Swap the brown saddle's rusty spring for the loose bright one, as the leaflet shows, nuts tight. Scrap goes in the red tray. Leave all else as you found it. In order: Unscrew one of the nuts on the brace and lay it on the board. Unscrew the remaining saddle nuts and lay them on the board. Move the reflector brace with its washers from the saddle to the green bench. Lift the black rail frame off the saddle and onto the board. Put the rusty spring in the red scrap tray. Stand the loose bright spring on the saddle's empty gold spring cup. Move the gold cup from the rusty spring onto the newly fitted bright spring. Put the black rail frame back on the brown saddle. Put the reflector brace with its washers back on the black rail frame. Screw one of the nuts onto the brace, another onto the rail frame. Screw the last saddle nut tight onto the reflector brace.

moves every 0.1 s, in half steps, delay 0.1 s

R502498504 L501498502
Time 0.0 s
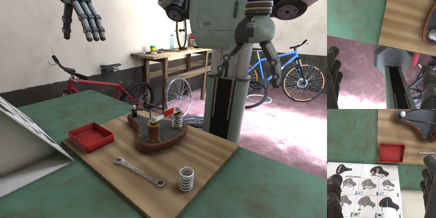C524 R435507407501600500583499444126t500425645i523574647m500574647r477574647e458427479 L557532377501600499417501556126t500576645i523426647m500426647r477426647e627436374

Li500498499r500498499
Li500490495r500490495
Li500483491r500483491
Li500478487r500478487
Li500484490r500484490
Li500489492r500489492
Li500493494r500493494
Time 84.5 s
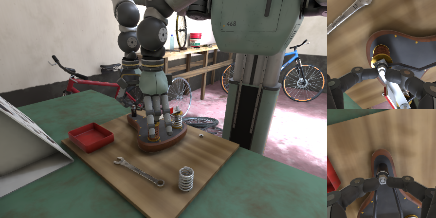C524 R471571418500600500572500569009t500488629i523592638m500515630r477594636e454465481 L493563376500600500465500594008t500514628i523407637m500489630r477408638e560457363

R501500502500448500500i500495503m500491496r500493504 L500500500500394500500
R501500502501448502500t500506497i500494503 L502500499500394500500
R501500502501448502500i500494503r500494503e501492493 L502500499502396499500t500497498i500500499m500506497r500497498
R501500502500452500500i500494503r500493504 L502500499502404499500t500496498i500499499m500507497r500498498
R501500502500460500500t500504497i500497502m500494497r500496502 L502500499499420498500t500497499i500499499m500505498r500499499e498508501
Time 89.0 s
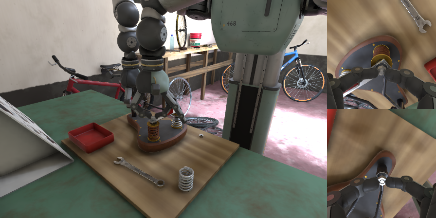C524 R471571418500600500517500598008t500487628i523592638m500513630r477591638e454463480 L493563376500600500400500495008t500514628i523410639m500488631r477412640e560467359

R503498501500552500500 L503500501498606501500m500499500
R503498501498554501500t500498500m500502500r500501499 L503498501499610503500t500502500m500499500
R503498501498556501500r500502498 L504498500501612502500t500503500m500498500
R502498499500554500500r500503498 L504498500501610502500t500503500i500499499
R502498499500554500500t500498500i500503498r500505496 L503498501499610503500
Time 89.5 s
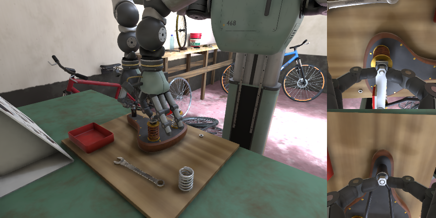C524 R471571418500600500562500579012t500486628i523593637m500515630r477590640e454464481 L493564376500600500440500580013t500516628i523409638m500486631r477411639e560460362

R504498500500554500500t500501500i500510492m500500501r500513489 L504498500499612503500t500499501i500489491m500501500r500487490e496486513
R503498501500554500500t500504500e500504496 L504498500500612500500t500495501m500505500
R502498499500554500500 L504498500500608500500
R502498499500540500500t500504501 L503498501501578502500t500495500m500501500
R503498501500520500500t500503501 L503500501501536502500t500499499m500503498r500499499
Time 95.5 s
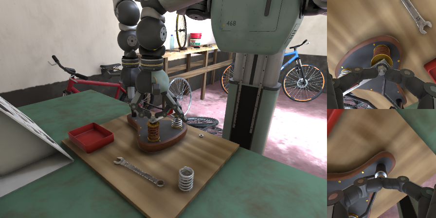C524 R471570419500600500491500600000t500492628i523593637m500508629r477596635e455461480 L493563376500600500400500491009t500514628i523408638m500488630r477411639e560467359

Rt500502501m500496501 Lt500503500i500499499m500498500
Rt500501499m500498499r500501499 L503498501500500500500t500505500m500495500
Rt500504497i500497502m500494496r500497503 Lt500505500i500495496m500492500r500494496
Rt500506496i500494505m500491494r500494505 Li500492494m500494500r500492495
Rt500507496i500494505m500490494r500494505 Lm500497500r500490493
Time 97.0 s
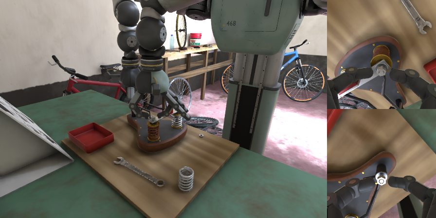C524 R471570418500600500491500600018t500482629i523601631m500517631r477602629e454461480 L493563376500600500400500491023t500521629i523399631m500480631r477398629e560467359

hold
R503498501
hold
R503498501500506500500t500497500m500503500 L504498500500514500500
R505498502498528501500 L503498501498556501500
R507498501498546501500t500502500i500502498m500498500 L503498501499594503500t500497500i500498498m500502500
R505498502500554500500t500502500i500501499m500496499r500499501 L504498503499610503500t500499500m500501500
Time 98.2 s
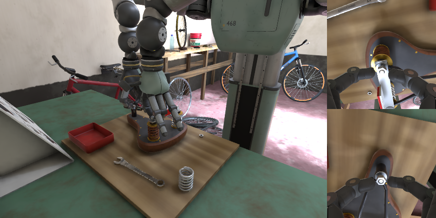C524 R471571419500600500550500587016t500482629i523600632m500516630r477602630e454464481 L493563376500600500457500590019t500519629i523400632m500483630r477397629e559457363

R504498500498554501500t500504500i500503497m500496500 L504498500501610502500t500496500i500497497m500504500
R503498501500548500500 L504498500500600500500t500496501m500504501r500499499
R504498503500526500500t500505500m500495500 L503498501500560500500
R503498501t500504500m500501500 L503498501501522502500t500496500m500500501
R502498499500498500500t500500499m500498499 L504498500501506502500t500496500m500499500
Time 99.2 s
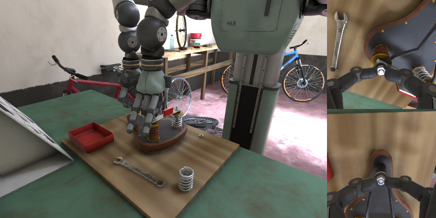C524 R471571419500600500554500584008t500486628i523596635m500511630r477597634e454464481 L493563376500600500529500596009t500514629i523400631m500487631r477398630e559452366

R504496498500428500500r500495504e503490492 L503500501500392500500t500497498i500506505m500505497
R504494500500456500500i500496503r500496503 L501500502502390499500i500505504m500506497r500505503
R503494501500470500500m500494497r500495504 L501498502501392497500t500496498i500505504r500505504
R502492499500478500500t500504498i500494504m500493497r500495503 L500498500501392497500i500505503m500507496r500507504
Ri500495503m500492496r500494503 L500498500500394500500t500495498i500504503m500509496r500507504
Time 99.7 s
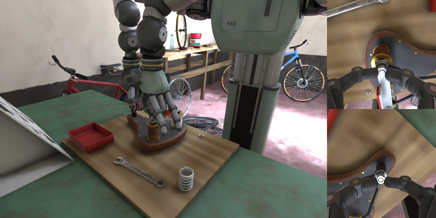C524 R471570419500600500496500600008t500486629i523594636m500511630r477592637e454462480 L493563376500600500437500578008t500514629i523406636m500488631r477407636e560461361

Rt500505498i500495503m500491496r500496503 L502500499500396500500t500495497i500504503m500510495
Rt500505498i500494504m500493497r500494503 L502500499500406500500t500494497i500506503r500507504e496522500
Rt500505498i500493504m500495498r500494503 L502500499499422498500t500496498i500503502m500507497r500503502e496508504
Rt500500501i500515489m500502503r500515488 L502500499500456500500t500499499i500499499m500502499r500499500
Rt500503501m500500503r500519487 L502500499500482500500t500501500m500499500r500496498
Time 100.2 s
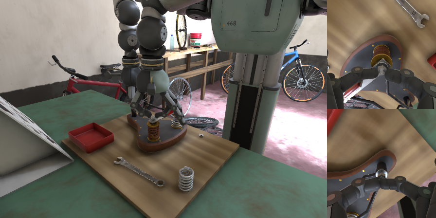C524 R471569418500600500491500600000t500490627i523586641m500504627r477584642e454461480 L493563376500600500400500499008t500514629i523414641m500488631r477416642e560466359

Ri500516488 Li500497498
Rt500504501 Lt500502500m500499500
Rt500502499i500501499m500497499r500499500 Lt500502500m500498500
Ri500496503m500496498r500497503 L503498501500500500500t500505500m500496500
Rt500504497i500494505m500493496r500496503 Lt500506500i500495496m500492500r500494496
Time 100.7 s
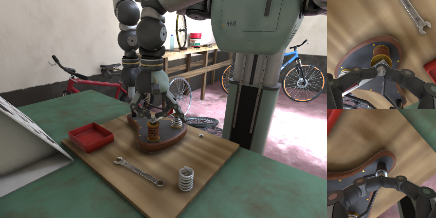C524 R471570418500600500492500600000t500491630i523602630m500506631r477602630e454461480 L493563376500600500400500491011t500515629i523410639m500487631r477412640e560467359

Rt500506496i500494505m500490494r500494505 Li500491494m500494500r500490493
Ri500494505m500490494r500492506 Li500490493m500497500r500489492
Rt500506496i500494504 Li500492494r500491493
Rt500503497i500497502m500495496r500502499 Lr500494495
R503498501500498500500t500495500i500504497m500505499 Li500498498r500496497
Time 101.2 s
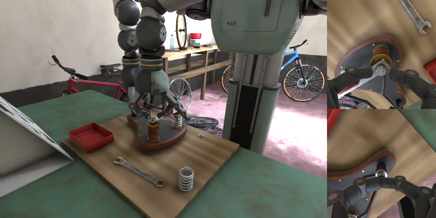C524 R471570419500600500492500600000t500492629i523594636m500504630r477590639e454461480 L493563376500600500400500491023t500521628i523400631m500480631r477402633e560467359

Rt500489500i500510493m500514500r500512491
Rt500487501i500509493m500515501r500509493 Lr500499499
Rt500490501 Li500498498
R502498499501502502500t500500501i500502498m500500501r500504497 Li500497497
R503502501t500501500m500499500r500504496 Lr500497497
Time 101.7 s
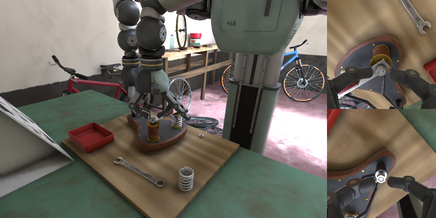C524 R471570419500600500491500600019t500481629i523601631m500518630r477599633e454461481 L493563376500600500400500491023t500521628i523400631m500480631r477399631e560467359

R504506500t500501500m500499500
R504506500i500502498r500504497 Lr500496496
Ri500503497
R503498501 Lr500496497
Rr500501499
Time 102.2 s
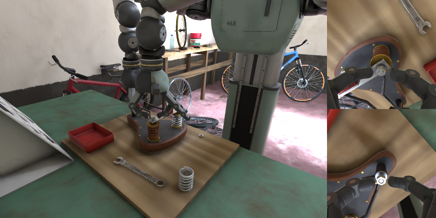C524 R471571419500600500492500600018t500481629i523600631m500517631r477601630e454462480 L493563376500600500400500491023t500521628i523400631m500480631r477400632e560467359

R503498501500502500500t500499500m500501500 L504498500500502500500r500497497
R502498499498518501500t500498500m500502500 L504498500500538500500r500499499
R502498499498538501500t500501500i500502498m500499500 L503498501499582503500t500499500i500498498m500501500
R503498501500550500500t500502499m500498499 L503498501499606503500t500496500m500505500
R504498503500552500500t500504498i500500499m500494498r500497502 L504498500500610500500t500499500m500503499r500501501
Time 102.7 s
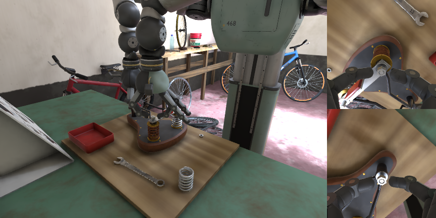C524 R471571418500600500506500600020t500480629i523601631m500518631r477602629e454463480 L493563376500600500402500521023t500521628i523400631m500481631r477397629e560464360

R503498501500552500500t500502500i500502498m500498500r500500499 L504498500500612500500m500501500
R503498501499552498500t500501499m500498499r500501500e500502500 L504498500501612502500t500498500i500497497m500502500
R504498500499552498500t500499501m500501501 L504498500499612503500t500499499m500503499
R504496500498552501500m500499500 L504498500499612503500t500500501m500500501e496484513
R503498501501552502500t500502499i500502498m500496499r500498502 L503498501501612502500t500497500m500503500
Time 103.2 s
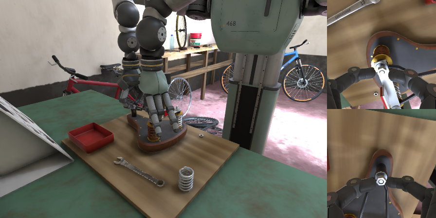C524 R471571419501600500552500585014t500483628i523599633m500514630r477602629e454464481 L493563376500600500469500595017t500519629i523401632m500484630r477398629e559456364

R502498499500552500500t500502500i500504497m500499501r500501500 L503500501500610500500t500496501m500504501
R502498499500534500500t500505500m500496501 L504498500500576500500t500495500m500505500
Rm500501501 L504498500500534500500t500495500m500502500
Rt500504500 Lt500496500m500499500
R504498500500494500500t500499500m500499499 Lt500501500m500502499
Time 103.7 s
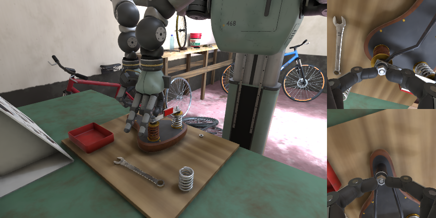C524 R471571419500600500578500562009t500486629i523602630m500512631r477602630e454466481 L493563376500600500544500590010t500515629i523401632m500487631r477398629e559451368

R504498500500462500500t500501498i500498502m500494497r500499500 L503498501501486502500t500499499i500497498m500506497r500502501
R503500501500424500500t500502498i500496504r500498502 L503498501500466500500t500497497i500501500m500511494r500505504
R503500501500402500500i500495504r500497503e503488492 L503500501500436500500t500495497i500504503m500512494r500506505
R503498501501400502500t500502499m500495498r500498502 L501500502500408500500t500496498i500506505m500509496r500506505
R503498501501420502500t500503499i500496503m500494498r500498502 L501498502500394500500t500496497i500506505m500509495r500506505
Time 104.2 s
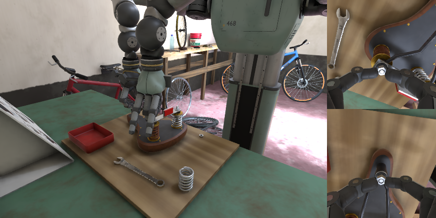C524 R471571419500600500541500591009t500486628i523599632m500512630r477598633e454464481 L493563376500600500521500598009t500514629i523402633m500488630r477402632e559453366

R503498501500448500500i500494505r500497502 L501498502500390500500i500507505m500510495r500507505
R503496501500468500500t500504498i500493505m500493497r500496503 L501498502500390500500t500495497r500507504
R503494501500476500500t500505498m500492496r500496503 L500498500500392500500i500505503r500507504
R502494499500484500500i500497502m500492496r500494504 L500498500500392500500i500506503r500507504
R502496499t500506497i500496503m500491496 L500498500502392499500i500506504r500507504
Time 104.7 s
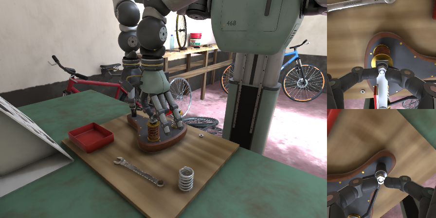C524 R471570419500600500493500600007t500486629i523591638m500511630r477594636e454462481 L493563376500600500429500570008t500514628i523411639m500488631r477412639e560462361

Ri500494503m500490495r500495503 L500500500502400499500i500506504r500507504
Ri500495503r500494503 L502500499499412498500t500496498i500505503m500509496e498510501
Rt500507496i500498501r500494503 L502500499499440498500t500498499i500501500m500504498r500499500
Ri500496502r500494503 L502500499500470500500t500501500i500497498m500500501r500496498
Rr500493503 Lm500499500
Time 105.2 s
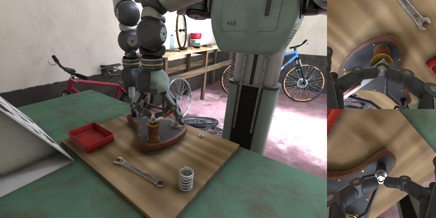C524 R471570419500600500491500600007t500486629i523585642m500511630r477585641e454462481 L493563376500600500400500496008t500514628i523418644m500488631r477419644e560466359

Lt500502500m500499500
Ri500497501r500495502 Lt500502500m500499500
Ri500497501 Lt500503500m500497500
Lt500506500i500496497m500493500r500496497
Ri500497501 Li500490493m500492499r500490493
Li500488492m500495500r500487491
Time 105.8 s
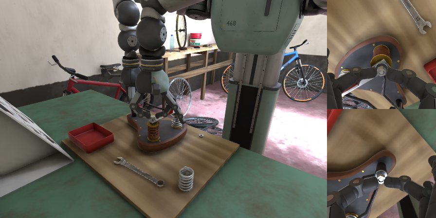C524 R471570419500600500491500600007t500486629i523579644m500511631r477578645e454462481 L493563376500600500400500491015t500517628i523414641m500485631r477414641e560467359

Li500488491m500498500r500488491
L503498501500520500500i500492494r500492494
L503498501500564500500i500496496r500495496
L503498501498598501500t500496501i500496496m500503500r500496497
L504496500499612503500t500499501i500497497m500501500
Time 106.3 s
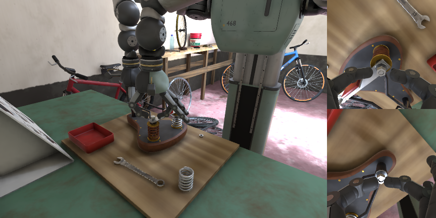C524 R471570419500600500491500600007t500486629i523577645m500511631r477578645e454462481 L493563376500600500401500512024t500521628i523401632m500480631r477400631e560465360

L504498500501610502500t500497499i500498498m500504498r500501501
L504498498501610502500t500499500i500496497m500502500r500501500
L504498500498612501500t500500499m500502500
L505498502498612501500t500498499i500498498m500504498r500502502e496480515
L503498501501610502500t500499500i500498498m500502500r500498499
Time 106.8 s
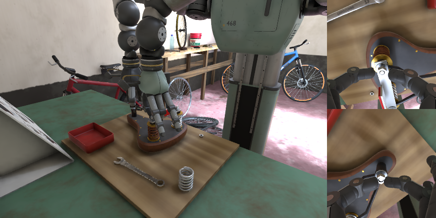C524 R471570419500600500491500600007t500486629i523577645m500511631r477578645e454462481 L493563376500600499461501592018t500519629i523399631m500483630r477399630e559457364

L504498498501612502500t500496501m500504501
L504498500500592500500t500496501m500503502
L503498501500552500500t500496501m500504501
L503498501500518500500t500496500m500501500
Lt500496500m500500499
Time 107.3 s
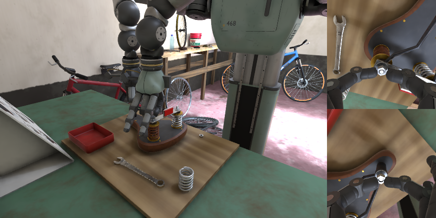C524 R471570419500600500491500600007t500486629i523577645m500511631r477578645e454462481 L492563376500600500543500590011t500515629i523398629m500487631r477397629e559451368

L504500500501492502500t500500499m500503498
L503500501501474502500t500498498i500503503m500508496r500502502
L503500501500448500500i500506505r500506505
L503498501499418498500t500499499m500506498r500506505
L503498501500400500500i500505504r500505504
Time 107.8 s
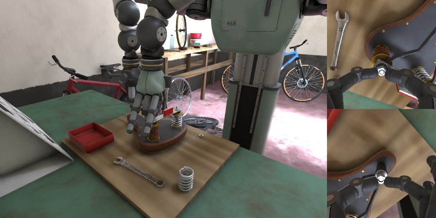C524 R471570419500600500491500600007t500486629i523577645m500511631r477578645e454462481 L493563376500600500526500597009t500514629i523399631m500488630r477399631e559453366

L503498501500394500500t500498498i500505504m500506497r500505504
L503498501502392499500i500506504r500506504
L501500502502392499500t500497498m500506497
L501500502500394500500t500496498m500507497r500504503
L500498500499394498500i500505503r500505503
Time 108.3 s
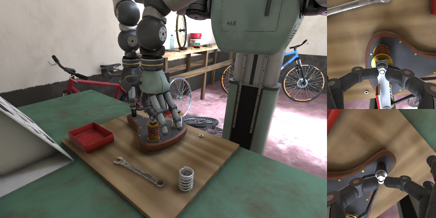C524 R471570419500600500491500600007t500486629i523577645m500511631r477578645e454462481 L493563376500600500434500575008t500514628i523408638m500488630r477408637e560461361

L500500500499396498500i500506504m500509496r500506504
L502500499500408500500t500495498i500507504m500510495r500504503e497516499
L502500499500430500500t500497499i500502501m500506498r500501500
L502500499500462500500t500499500i500496498m500501500r500497498
L502500499500506500500t500501500m500499500
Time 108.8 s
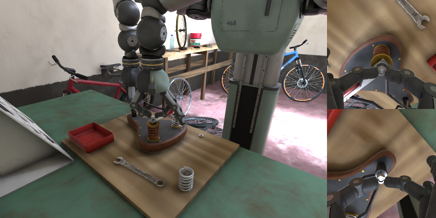C524 R471570419500600500491500600007t500486629i523577645m500511631r477578645e454462481 L493563376500600500400500498008t500514628i523415642m500488631r477413641e560466359

L502500499500560500500e496480511
L503500501498598501500i500499499
L503498501499610503500
L504498500501610502500t500503500m500499500
L504498498500610500500
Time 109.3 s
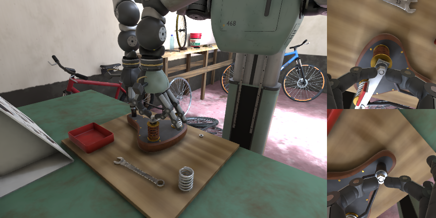C524 R471570419500600500491500600007t500486629i523577645m500511631r477578645e454462481 L493563376500600500414500551011t500515628i523410639m500486631r477410639e560461361

L503498501500612500500
L503498501501610502500t500501500i500498499m500499500r500498499e497484513
L504498500501610502500t500496501i500487490m500504500r500487490
L504500500501612502500t500495501m500506500
L504498500499592503500m500503500
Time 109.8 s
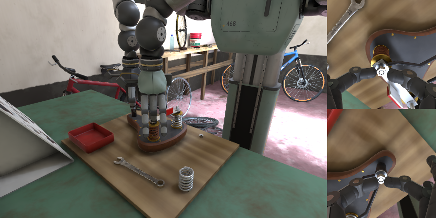C524 R471570419500600500491500600007t500486629i523577645m500511631r477578645e454463481 L493563376500600500500500600014t500517628i523407637m500486631r477407637e559454365

L504498500501550502500t500500499m500502498
L503500501500518500500t500498498i500501501m500506496r500501500
L503500501t500496497i500506505m500510494r500505504
L503498501500482500500t500495497m500511494r500506505
L504498503500442500500t500495497i500506505r500506505
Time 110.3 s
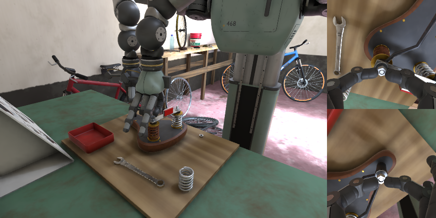C524 R471570419500600500491500600007t500487629i523577645m500511631r477578645e454462481 L493563376500600500543500590008t500514628i523399631m500488630r477400631e559451368

L504498503500412500500t500494497i500506505r500506505
L503498501500400500500i500507505r500506505
L501498502500398500500i500507505r500507505
L503498501500398500500m500510495r500507504
L502498499500398500500i500506504r500504502
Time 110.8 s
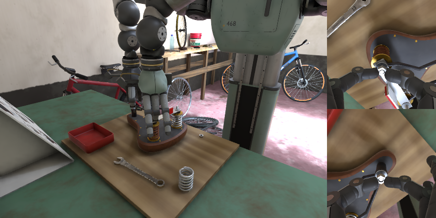C524 R471570419500600500491500600007t500487629i523577645m500511631r477578645e454462481 L493563376500600500469500595007t500514628i523409639m500489630r477408638e560457363

L502500499502400499500r500504502
L500500500502400499500r500506503
L502500499499400498500
L502498499499412498500r500506503
L502498499500440500500i500500499r500505502
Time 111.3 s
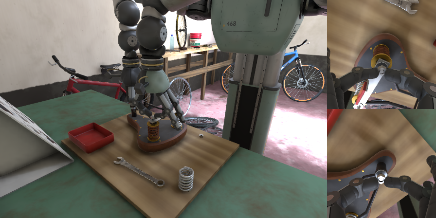C524 R471570419500600500491500600007t500487629i523577645m500511631r477578645e454462481 L493563376500600500405500530007t500513628i523415642m500489631r477417643e560465359

Rt500506497m500489494 L502496499500460500500e497500504
L502494499500472500500
L502494499500482500500i500504502r500501501
Li500506503
L504498498500498500500
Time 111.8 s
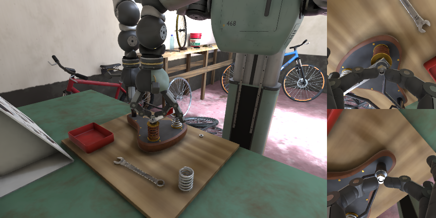C524 R471570419500600500491500600007t500486629i523577645m500511631r477578645e454462481 L493562376500600500400500492007t500513629i523416642m500489631r477422645e561466359

hold
hold
R503488501t500505497m500490494 L502488499t500495497i500502501m500509496
R503478501t500504497m500492495 L504476498t500496498m500507497e497480508
R502470504500506500500t500503498m500494497e504482503 L508466498500498500500t500497498i500501500m500505497e504466504
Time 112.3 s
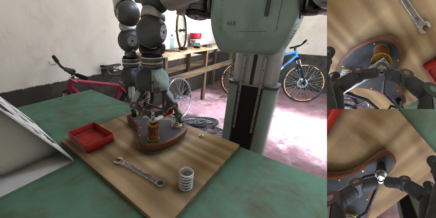C524 R471569419500600500491500600007t500486630i523577645m500511631r477578645e454462481 L493562376500600500400500491007t500513629i523421645m500489631r477422645e561466359

R497470508502516499500i500502499m500495497r500502499 L519464502500496500500t500498498i500498499m500504498r500498499e512462496
R486480521504540498500t500502499i500505498m500496498r500505498 L544476503502486499500i500495498r500496498e524476477
R477494534507566496500i500507497r500507497 L567490500503476496500t500498499i500493497m500503499r500493496e538490459
R469504540509582496500i500508496m500497498r500508496 L589498498503468496500i500492496m500502499r500492496e549484451
R468512543509584496500i500508496r500507496 L602498498504464494500t500499499i500493496r500492495e560484445
